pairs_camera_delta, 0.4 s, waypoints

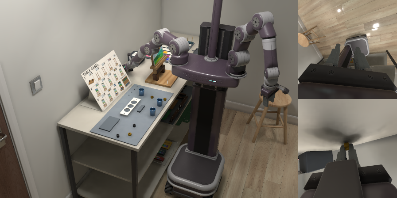R -198 -253 2688, -40 15 90, -86 29 -43, 12. L 685 17 1830, 19 69 70, -78 54 -33, 40. Base. Camera 2112, 0 -83 -56

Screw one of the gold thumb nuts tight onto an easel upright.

R: position x=+17 y=-17 z=-50 rotation rx=+0.2 ry=-0.2 rz=-1.0 grip=-12 | L: position x=+0 y=+0 z=+0 | base forward=+0 left=+0 turn_left=+0.0
